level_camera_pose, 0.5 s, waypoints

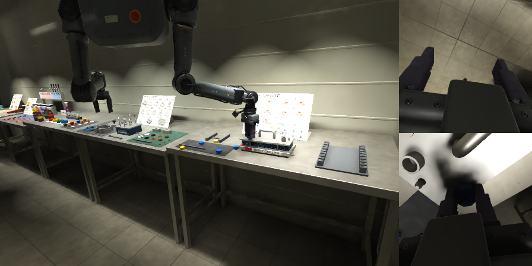R 250 403 1166, 0 100 0, 46 0 -89, 30. L -633 245 1402, 0 100 0, 94 0 -33, 94. Base. Camera 505, -2 30 95, 100 8 0
R562601542500600500546500411030 L342561600500600500594500467094 B500500500

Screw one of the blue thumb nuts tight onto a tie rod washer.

R562601542500600499448500414000
